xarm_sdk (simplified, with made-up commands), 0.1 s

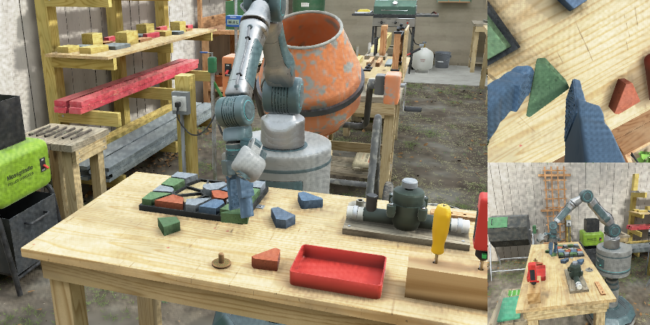R 623 -72 70, 18 12 -98, 82 53 22, 45. Base. Camera 1851 46 625, -94 -9 -33, -10 100 -1
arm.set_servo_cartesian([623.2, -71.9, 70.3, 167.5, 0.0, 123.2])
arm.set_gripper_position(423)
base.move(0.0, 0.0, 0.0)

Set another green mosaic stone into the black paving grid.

arm.set_servo_cartesian([581.1, -101.0, 87.2, 167.5, 0.0, 127.2])
arm.set_gripper_position(335)
base.move(-0.1, -0.2, 0.0)
